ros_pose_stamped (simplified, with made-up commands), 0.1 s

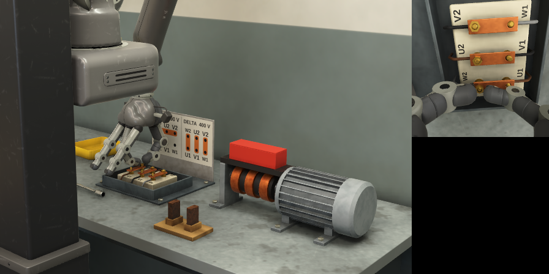R 481 291 53, -3 0 -100, -99 11 3, 7, tips 0 -17 158, 30 123 158, 0 14 161, -30 122 159. Base. Camera -714 -910 573, 74 62 -26, 64 -77 1
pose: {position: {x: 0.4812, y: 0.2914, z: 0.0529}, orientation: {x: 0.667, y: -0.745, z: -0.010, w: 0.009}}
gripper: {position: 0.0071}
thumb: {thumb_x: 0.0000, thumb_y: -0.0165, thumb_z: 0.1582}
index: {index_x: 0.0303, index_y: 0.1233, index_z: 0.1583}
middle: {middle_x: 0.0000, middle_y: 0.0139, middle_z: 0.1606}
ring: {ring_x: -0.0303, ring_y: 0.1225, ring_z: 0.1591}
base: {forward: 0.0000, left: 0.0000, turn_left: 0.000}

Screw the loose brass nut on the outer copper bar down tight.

pose: {position: {x: 0.4812, y: 0.2915, z: 0.0528}, orientation: {x: 0.723, y: -0.690, z: -0.010, w: 0.010}}
gripper: {position: 0.0000}
thumb: {thumb_x: 0.0000, thumb_y: -0.0121, thumb_z: 0.1582}
index: {index_x: 0.0303, index_y: 0.1252, index_z: 0.1570}
middle: {middle_x: 0.0000, middle_y: 0.0079, middle_z: 0.1605}
ring: {ring_x: -0.0303, ring_y: 0.1251, ring_z: 0.1571}
